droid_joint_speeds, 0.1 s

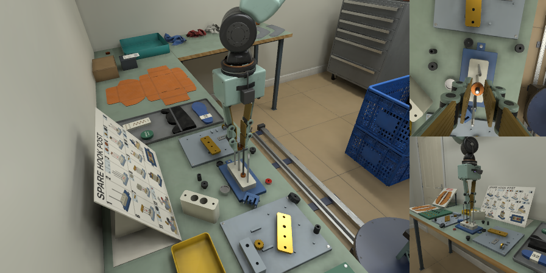R joints 27 39 101 0 40 62, 721 -359 151, -1 0 -100, -100 0 1, 22. Torso joints 152. Base. Camera 998 182 647, -23 -76 -61, -93 35 -8

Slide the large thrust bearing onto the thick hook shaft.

[0.00, 0.15, 0.04, 0.00, -0.19, 0.00, 0.90, 0.000, 0.000, 0.000, 0.00]
